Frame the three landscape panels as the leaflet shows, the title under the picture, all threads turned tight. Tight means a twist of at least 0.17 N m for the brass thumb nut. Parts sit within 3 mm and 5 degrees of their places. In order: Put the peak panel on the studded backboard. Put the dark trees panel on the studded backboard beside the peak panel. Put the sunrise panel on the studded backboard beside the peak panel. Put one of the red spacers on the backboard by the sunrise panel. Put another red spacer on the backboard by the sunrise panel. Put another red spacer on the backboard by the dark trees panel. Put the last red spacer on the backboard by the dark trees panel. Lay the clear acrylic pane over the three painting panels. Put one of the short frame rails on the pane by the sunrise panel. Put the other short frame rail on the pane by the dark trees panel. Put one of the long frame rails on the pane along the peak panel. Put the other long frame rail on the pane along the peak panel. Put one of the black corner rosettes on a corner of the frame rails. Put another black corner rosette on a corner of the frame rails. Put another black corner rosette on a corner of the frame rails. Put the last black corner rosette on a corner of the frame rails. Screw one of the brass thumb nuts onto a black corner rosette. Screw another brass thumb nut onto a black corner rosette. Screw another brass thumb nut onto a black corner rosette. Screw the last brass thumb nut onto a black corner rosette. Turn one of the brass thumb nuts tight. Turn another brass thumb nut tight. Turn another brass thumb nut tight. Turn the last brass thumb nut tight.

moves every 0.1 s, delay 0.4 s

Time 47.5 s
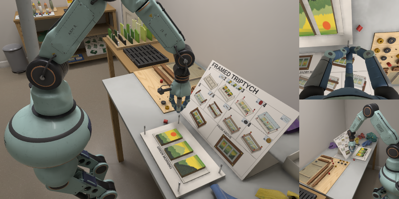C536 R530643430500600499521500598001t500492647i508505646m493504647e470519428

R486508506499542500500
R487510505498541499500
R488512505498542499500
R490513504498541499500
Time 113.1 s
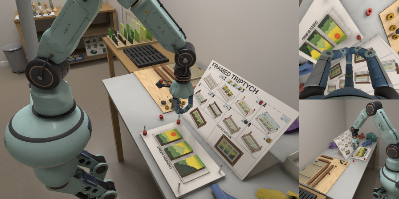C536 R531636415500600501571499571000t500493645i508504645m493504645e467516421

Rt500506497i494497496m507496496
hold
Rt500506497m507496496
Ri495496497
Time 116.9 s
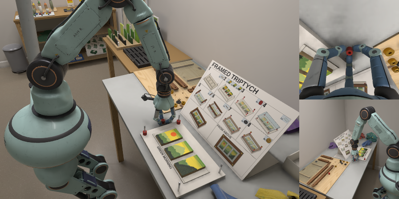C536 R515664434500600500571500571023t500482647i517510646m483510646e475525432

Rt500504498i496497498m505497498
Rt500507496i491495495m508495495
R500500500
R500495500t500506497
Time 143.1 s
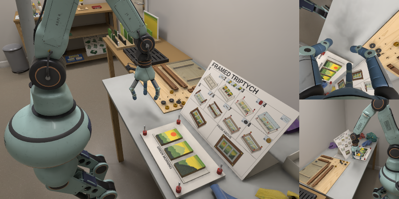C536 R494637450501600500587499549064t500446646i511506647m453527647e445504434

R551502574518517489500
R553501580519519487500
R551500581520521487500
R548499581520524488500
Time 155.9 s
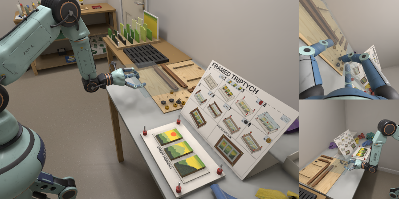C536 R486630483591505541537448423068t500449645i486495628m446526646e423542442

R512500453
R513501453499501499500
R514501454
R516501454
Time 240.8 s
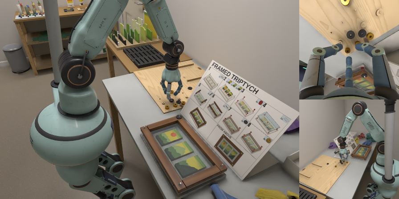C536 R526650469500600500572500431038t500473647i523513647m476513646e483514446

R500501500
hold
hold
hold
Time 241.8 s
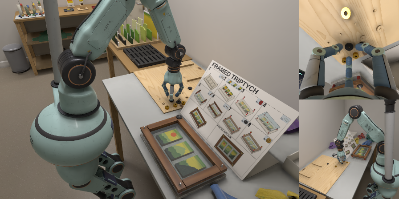C536 R528657474500600501576500435038t500473647i523513647m476513646e489520452

hold
hold
hold
Rt500506500i495497500m504498500
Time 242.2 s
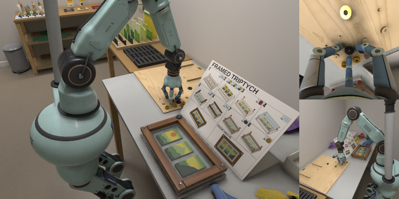C536 R528662474500600501576501435038t500473647i523513647m476513646e492523453

hold
Rt500506500
Rt500506500i495497500m504498501
Rt500506500i495497500m504498500
Rt500506500i495497500m504498500
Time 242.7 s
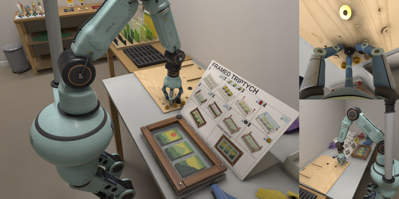C536 R528662474500600501576500436034t500476647i521512647m478512646e492524453

Rt500502499i497499499m503499499
Rt500505497i493496496m507496497
Rt500507495i491494494m509494495
Rt500507496i491495495
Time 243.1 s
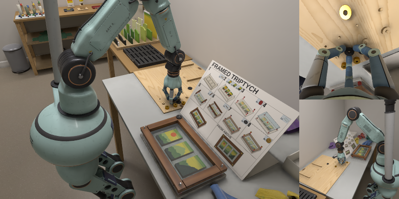C536 R528662474500600501576500436024t500482647i517510647m481511647e492524453

R500498500t500507497
R500494500m508496496
R499491500i492495496
R499492500
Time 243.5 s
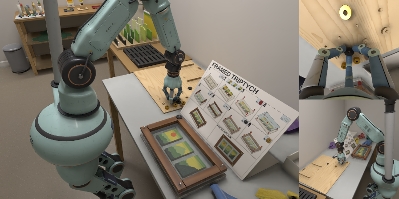C536 R528662474500600501576500436021t500483646i516509646m482510647e492524453

R500494500
hold
hold
R500500500
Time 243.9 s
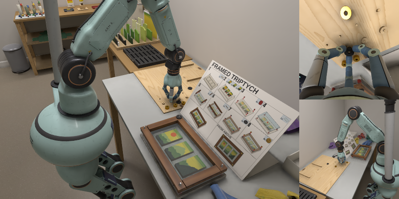C536 R528660474500600501576500436021t500483646i516509646m482510646e491522452

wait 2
R500488493
R501477484
R502475470
R503478458
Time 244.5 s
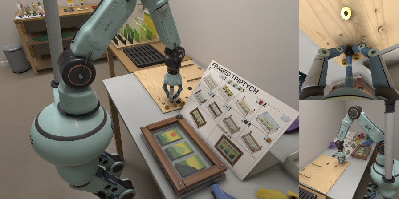C536 R528658474500600501576500436021t500483646i516509646m482510646e490521452

R505482452
R506486451
R508489451
R509491450
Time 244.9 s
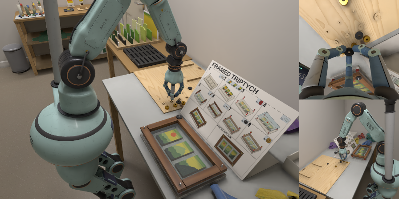C536 R529650465500600501576501436021t500483646i516509646m482510646e485516446

R511493450
R512494450
R513495451
R514496451
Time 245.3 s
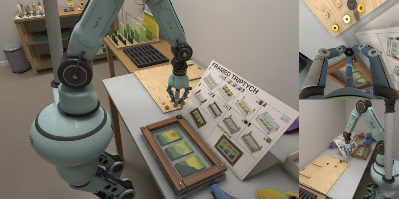C536 R531644443500600501576501436021t500483646i516509646m482510646e482511435

R515497451i493497497m509494496
R516498451
R518498451
R519499452
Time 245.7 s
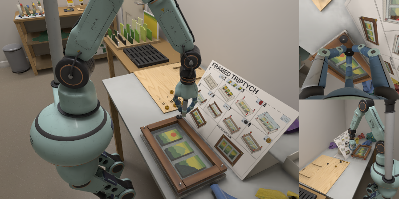C536 R537641421500600501576501436021t500484646i515508646m482511646e483510426

R520500453t500505498i494499498m508494497
R521500453i495500498m507494497
R522501454t500504498m506495497
R523502454i496499499
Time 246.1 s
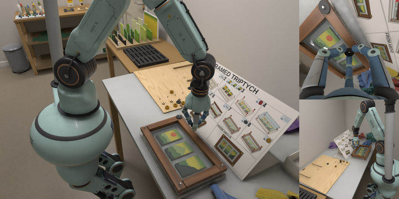C536 R544640399500600501577501436021t500484646i515508646m482511646e487513417

R522504459m508494497
R521505463499500499500
R516506473
R511506484
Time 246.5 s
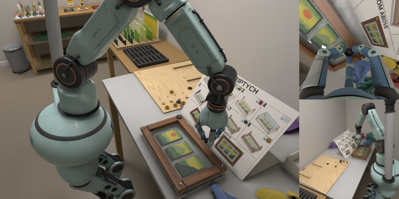C536 R554640378500600501576501436021t500483646i514509646m481511647e494520407

R506504493
R502502498
hold
hold
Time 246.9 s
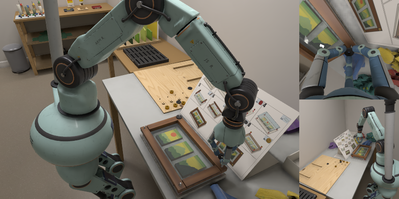C536 R562642364500600501577500436021t500483646i515509646m482510647e500528398

R500500500
Ri497498498
R500501500
R500505500
R500510500
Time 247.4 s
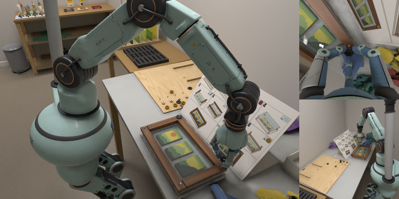C536 R563643363501600500577500436021t500483646i515510646m482510647e501530396

R500513500
R500512500
R500510500
R500509500
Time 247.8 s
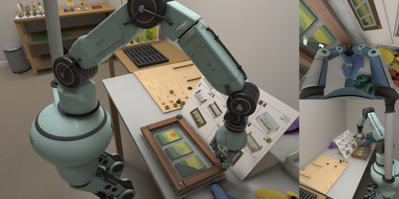C536 R563645363501600500577500436021t500483646i515509646m482510647e501531396

R500506500
R500503500
hold
Ri497497499m506495496
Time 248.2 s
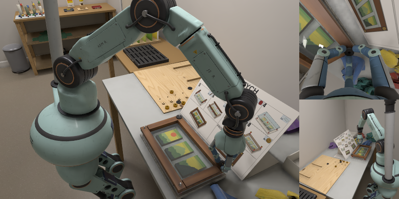C536 R563650363501600500577500436021t500483646i515509646m482510647e503533395

hold
hold
Rt500502499i498499499m503497499
Rt500499500i499501500m500500501
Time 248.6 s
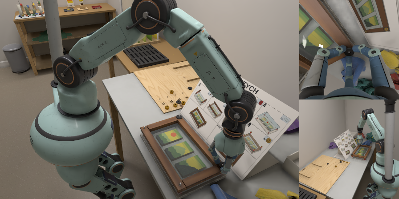C536 R563651363501600500577500436021t500483646i516509646m482510647e503534395

Rt500498500i501502500m498501501
Rt500496500i503503500m496502500
Rt500493500i506504500m494503500
Rt500493500i505503500m494504500
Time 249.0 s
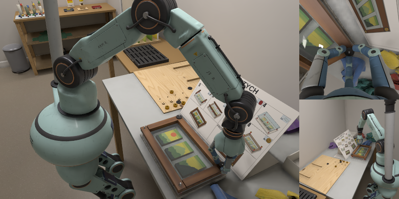C536 R563651363501600500577500436022t500482646i517509646m482510646e503534395

Rm498502500
hold
R500497500m501499500
R500491500
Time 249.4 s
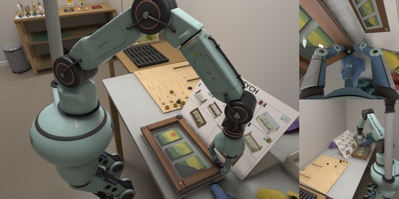C536 R563651363501600500577500436032t500477646i520512647m478512647e503534395

R500487500t500501500
R500488500
R500492500
hold
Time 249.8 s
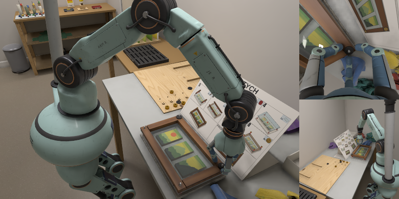C536 R563650363501600500577500436037t500473646i522513647m477513647e503534395

hold
hold
Rt500497501i503501501m498501501
Rt500484505i514508504m486508504
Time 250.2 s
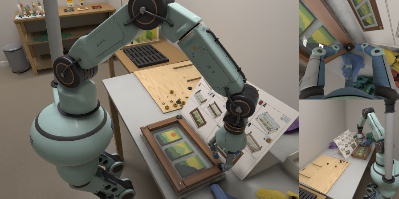C536 R563646363501600500577500436036t500474646i522513647m477513647e502531396

Rt500464505i531518504m469518504
Rt500456501i541524500m459524500
Rt500464496i535520496m465520496
Rt500478495
Rt500488496
hold
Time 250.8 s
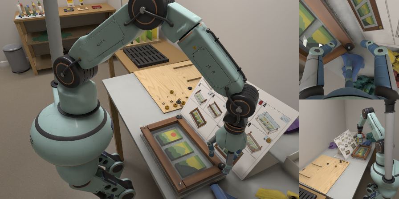C536 R563646363501600500577500436085t500448652i543525652m457525652e502531396

hold
Rt500501500
R496493502t500514501i490494500m510494500
R490479507
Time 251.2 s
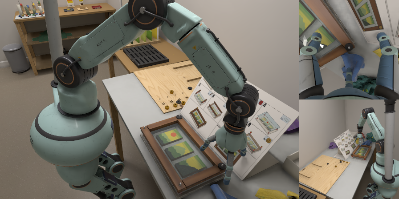C536 R563646363501600500577500436142t500418647i570541647m430540647e502531396

R481471516t500511499i491495499m509495499
R471472526t500506499i492495499m508496499
R465476533500500501500t500505499i491495499m509495499
R464480537t500505500i490494500m510494500
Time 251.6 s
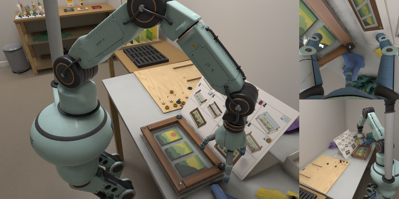C536 R562643364501600500577500436134t500425647i565537648m435537648e501530397

R465483540t500506500i489494500m510494500
R466487543t500507500i489494500m511494500
R468489545t500508500i489494500m510494500
R471491547t500508500i489494496m510494497
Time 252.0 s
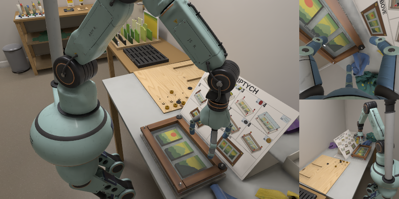C536 R549632376501600500577499436110t500435646i554531646m446531646e490517405

R475493550t500509500i490494492m510494492
R478495551t500509500i488493487m511494488
R482496553t500510498i490494490m511494489
R486498554t500512492i492495494m509495493
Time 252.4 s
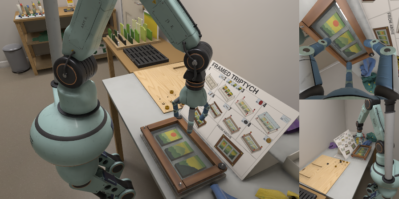C536 R534626394501600500577499436085t500444647i541524646m459524646e476506416

R490500554t500512489i497498498m503498497
R494501555t500512489i498499499m503498499
R499503556t500510494m501500500
R504505556t500503502i496498499m504498499
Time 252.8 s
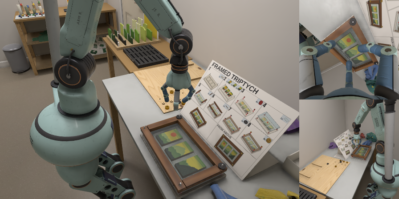C536 R525624417501600499577499436055t500456645i526515634m473516634e465501425

R508507556t500494504i499500500m501500500
R511508556t500499499
R515511554t500503496
R519513552t500505496
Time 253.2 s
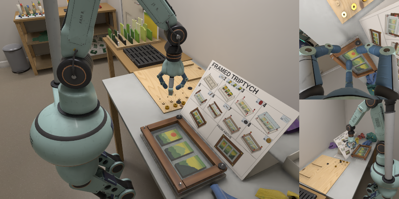C536 R523625441500600499577500436041t500471634i524514632m476514632e462500430

R523514551t500503498
R525516548t500502499
R527519546
R530521544t500501500
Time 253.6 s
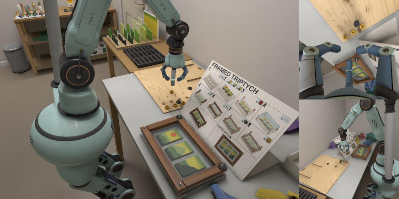C536 R528629464500600500577500436040t500470634i523514632m477514632e470505438

R531524542
R532527539
R531532534
R529537529
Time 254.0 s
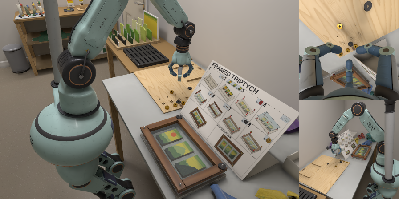C536 R539636485499600500577500436038t500472632i523514632m477514632e482515450

R523538521
R514534512
R507524506
R503512502
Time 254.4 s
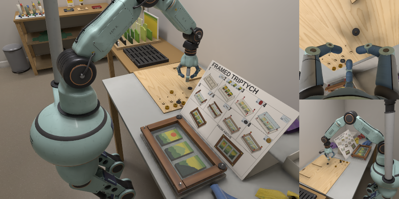C536 R552648501499600500577501436038t500473632i523514632m477514632e494531461

hold
R500501500
hold
hold
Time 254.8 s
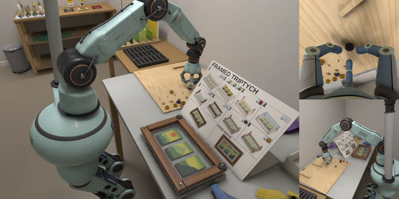C536 R558660506499600500577501436038t500473632i523514632m477514632e502544466

R501505500
R501509501
R500512501
R500512500
R500509500
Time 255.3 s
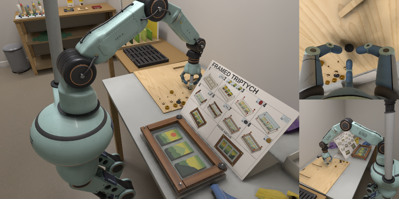C536 R558661506500600501577500436038t500473632i523514632m477514632e502545466

R500505500
R500503500
hold
R500501500499500500500
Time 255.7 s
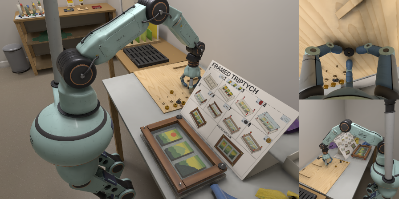C536 R558666506500600500577501436038t500473632i523514632m477514632e503548467

Ri501500501
hold
Rt500505501i497497501m504497501
Rt500505500
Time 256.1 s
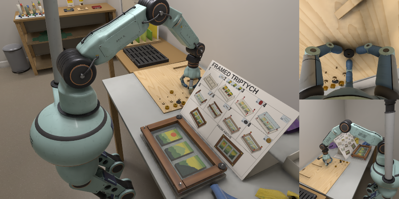C536 R558666506500600500577500436038t500473632i523514632m477514632e503549468

Ri496498500
R500501500500500500500t500503500i495498500m505497500
Rt500503500i496498500
Rt500503500i496498500m504498500
Rt500503500i496497500m504497500
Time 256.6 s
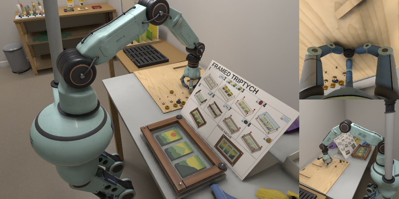C536 R558666506500600500577500436032t500477633i521512633m480512633e503549468

Rt500499500i499499500m501499500
Rt500501499i497498498m503498498
Rt500502498i496498497m504498497
Rt500504498i495497497m505497497
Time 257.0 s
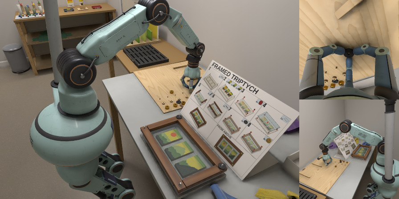C536 R558666506500600500577500436022t500480633i516510633m484509633e503549468

R500497500
R500493500
R500492500t500504498i495497497m505497497
R500492500
R500494500
hold
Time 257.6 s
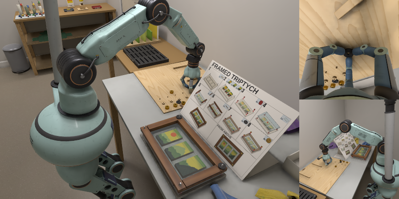C536 R558666506500600500577500436021t500480632i515509632m485508632e503549468

hold
hold
R493489493
R484479485
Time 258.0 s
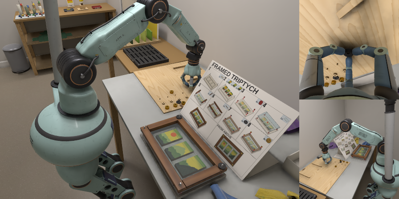C536 R558663506500600500577500436021t500480632i515509632m485508632e502547467

R475477474
R469482466
R467484460
R468487458
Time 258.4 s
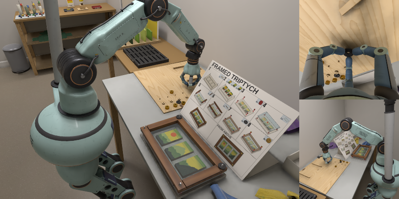C536 R556660504500600500577500436021t500480632i515509632m485508632e501544466

R470490456
R472491455
R474492454
R475493452
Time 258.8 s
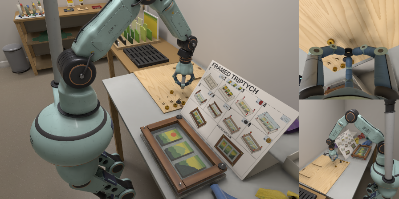C536 R543652488501600500577500436021t500480632i515509632m485508632e493528458

R476494451
R479495451
R481496449
R483496448
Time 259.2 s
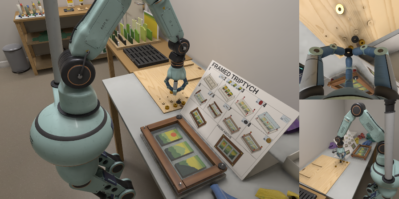C536 R530648468501600500577500436021t500480632i515509632m485508632e486516448

R485496448
R487496449
R489497447
R491498447
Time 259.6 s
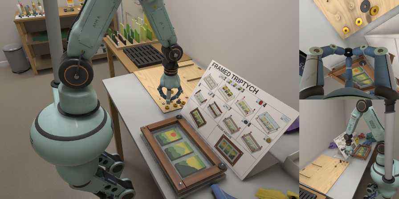C536 R521646446500600500577500436021t500480632i515509632m485508632e479509437

R494498446
R496498445
R498499446
R500499445
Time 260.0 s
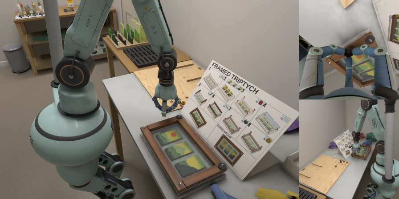C536 R515645423500600500577500436021t500480632i515509632m485508632e475506428

R502499445
R504500445
R507500445
R510500446
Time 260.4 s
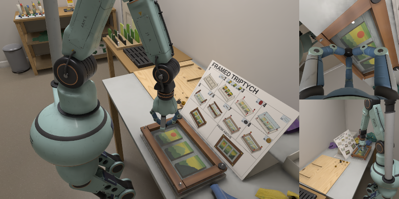C536 R514644399501600500577500436021t500480632i515509632m485508632e475505418

R511501447
R513502448
R514502449
R514502455i496496497m505496497
